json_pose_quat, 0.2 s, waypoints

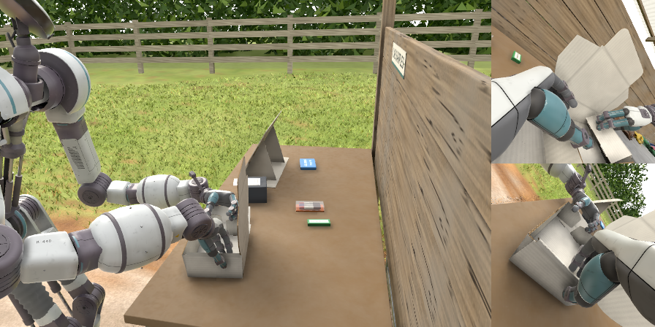R 657 -109 67, 34 13 -93, -7 99 12, 34, tips 22 30 154, 30 87 155, 6 82 155. L 614 119 86, 7 -98 -17, -99 -4 -15, 63, tips 30 -7 157, 30 -87 154, 8 -92 153. Base. Camera 864 -1166 758, -11 93 -34, 99 11 -3
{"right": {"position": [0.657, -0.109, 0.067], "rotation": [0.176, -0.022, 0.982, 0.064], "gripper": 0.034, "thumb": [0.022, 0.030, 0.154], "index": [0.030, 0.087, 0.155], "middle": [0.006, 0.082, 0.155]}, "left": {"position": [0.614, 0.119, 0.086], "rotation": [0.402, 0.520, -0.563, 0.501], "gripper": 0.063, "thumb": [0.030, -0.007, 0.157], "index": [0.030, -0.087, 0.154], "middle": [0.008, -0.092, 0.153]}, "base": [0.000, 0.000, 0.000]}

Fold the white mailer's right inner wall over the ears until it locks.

{"right": {"position": [0.675, -0.109, 0.057], "rotation": [0.316, -0.009, 0.949, -0.002], "gripper": 0.020, "thumb": [0.022, 0.039, 0.152], "index": [0.029, 0.079, 0.153], "middle": [0.006, 0.080, 0.154]}, "left": {"position": [0.616, 0.118, 0.077], "rotation": [0.407, 0.524, -0.558, 0.498], "gripper": 0.065, "thumb": [0.022, -0.004, 0.156], "middle": [0.006, -0.091, 0.153]}}
